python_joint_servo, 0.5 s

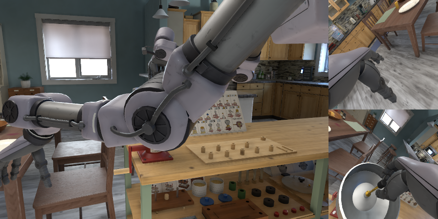R joints 6 54 108 14 -92 68, 464 -599 1164, 5 -11 -99, 50 -86 12, 37, tips 15 21 124, 23 72 126, 5 72 125, -11 40 66, -27 38 59. L joints 34 -19 55 157 54 -167, 641 -27 946, 0 0 -100, -100 0 0, 96, tips 15 12 123, 26 -105 124, 5 -106 125, -16 -106 122, -40 -102 103. Torso joints 611. Base. Camera 175 424 1241, 22 -96 -19, -97 -23 0
right.servo_j([0.100, 0.938, 1.884, 0.247, -1.602, 1.182])
right.gripper.move(0.037)
right.move_thumb(0.015, 0.021, 0.124)
right.move_index(0.023, 0.072, 0.126)
right.move_middle(0.005, 0.072, 0.125)
right.move_ring(-0.011, 0.040, 0.066)
right.move_little(-0.027, 0.038, 0.059)
left.servo_j([0.587, -0.324, 0.958, 2.736, 0.937, -2.912])
left.gripper.move(0.096)
left.move_thumb(0.015, 0.012, 0.123)
left.move_index(0.026, -0.105, 0.124)
left.move_middle(0.005, -0.106, 0.125)
left.move_ring(-0.016, -0.106, 0.122)
left.move_little(-0.040, -0.102, 0.103)
torso.move(0.611)
base.move(0.000, 0.000, 0.000)

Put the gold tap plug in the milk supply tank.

right.servo_j([0.316, 0.784, 1.902, 0.131, -1.796, 1.010])
right.gripper.move(0.051)
right.move_thumb(0.015, 0.013, 0.124)
right.move_index(0.024, 0.082, 0.126)
right.move_middle(0.005, 0.082, 0.125)
right.move_ring(-0.012, 0.040, 0.065)
left.servo_j([0.587, -0.323, 0.959, 2.737, 0.938, -2.913])
